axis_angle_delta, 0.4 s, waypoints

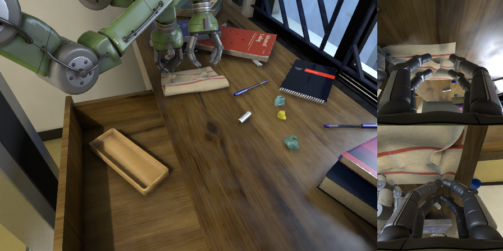R 427 106 832, 7 26 -96, -100 8 -5, 0, tips 18 -4 148, 18 11 148, -18 5 149, -18 -6 148. L 543 75 840, -3 -37 -93, 100 -8 0, 34, tips 18 25 147, 18 -25 147, -18 -25 147, -18 25 147. Base. Camera 265 -617 1256, 22 69 -69, 95 -30 0

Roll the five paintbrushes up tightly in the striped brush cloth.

right position: -0.1 0.9 -0.6; rotation: -0.11 -0.99 0.00 11.2; thumb: 0.0 0.7 -0.3; index: 0.0 -1.1 -0.4; middle: 0.0 -1.1 -0.5; ring: 0.0 1.2 -0.5
left position: 0.0 0.6 0.2; gripper: 3.4; thumb: 0.0 0.0 0.0; index: 0.0 -0.1 0.0; middle: 0.0 0.0 0.0; ring: 0.0 0.0 0.0
